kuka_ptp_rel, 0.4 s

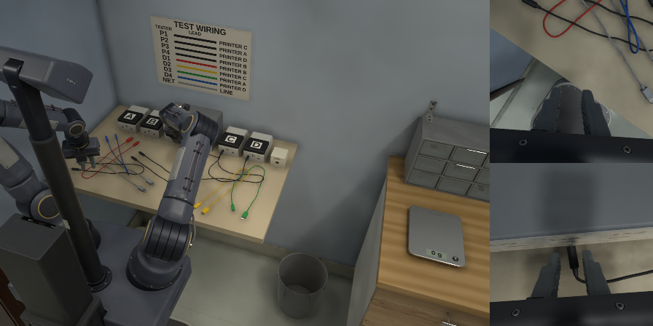R joints -13 68 21 63 -65 52 58, 661 26 38, 42 -1 -91, -1 -100 1, 26. L joints -20 -4 -9 134 -38 50 63, 316 236 139, 18 10 -98, 50 -87 0, 24. Torso joints 516. Base. Camera -548 -595 1116, 72 21 -66, 31 -95 3

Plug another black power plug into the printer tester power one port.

R: PTP_REL {A1 0.18, A2 -0.05, A3 0.09, A4 0.01, A5 0.13, A6 -0.26, A7 -0.09}
R: GRIP(0.0)
